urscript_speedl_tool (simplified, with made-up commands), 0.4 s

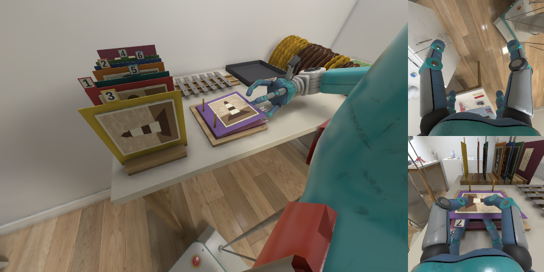R 144 221 349, -92 13 -38, -19 70 69, 41, tips 0 -27 123, 27 0 123, 0 27 123, -27 0 123. L -519 -100 -222, 0 100 -1, 71 1 71, 126, tips 0 73 123, 73 0 123, 0 -73 123, -73 0 123. Base. Head -45 46. Camera 247, 0 72 70, 100 0 0

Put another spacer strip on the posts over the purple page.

right: speedl(in_tool([0.009, -0.001, -0.088, -0.29, -0.32, -0.03]), a=5)
right: rq_move(174)
right: set_thumb([0.000, 0.000, 0.000])
right: set_index([0.000, 0.000, 0.000])
right: set_middle([0.000, 0.000, 0.000])
right: set_ring([0.000, 0.000, 0.000])
left: speedl(in_tool([0.000, 0.000, 0.000, 0.00, 0.00, 0.00]), a=5)
left: rq_move(0)
left: set_thumb([0.000, 0.000, 0.000])
left: set_index([0.000, 0.000, 0.000])
left: set_middle([0.000, 0.000, 0.000])
left: set_ring([0.000, 0.000, 0.000])
set_base([0.000, 0.000, 0.000])
set_head([0.00, 0.00])
